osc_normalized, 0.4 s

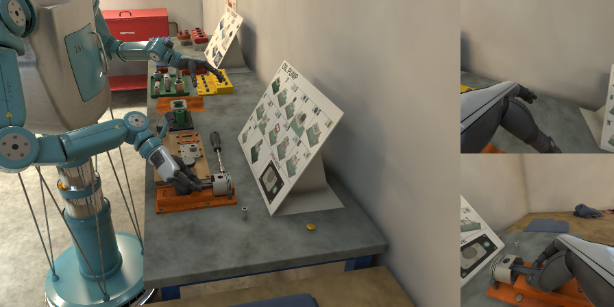R 474 -308 44, 71 12 -69, 16 -99 -1, 5, tips 16 31 124, 16 59 126, 6 43 68. L 460 245 132, 52 -63 -57, -77 -64 0, 96, tips 15 12 123, 21 -106 124, 4 -106 125. Base. Camera 590 -1082 588, -3 86 -50, 100 3 -1

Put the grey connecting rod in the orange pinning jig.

[0.006, 0.000, -0.004, 0.000, 0.000, 0.000, 1.00, -0.006, -0.010, 0.003, -0.002, 0.007, 0.004, 0.000, 0.000, 0.000, 0.000, 0.000, 0.000, 0.000, 0.000, 0.000, -1.00, 0.000, 0.000, 0.000, 0.000, 0.000, 0.000, 0.000, 0.000, 0.000, 0.000, 0.000, 0.000]
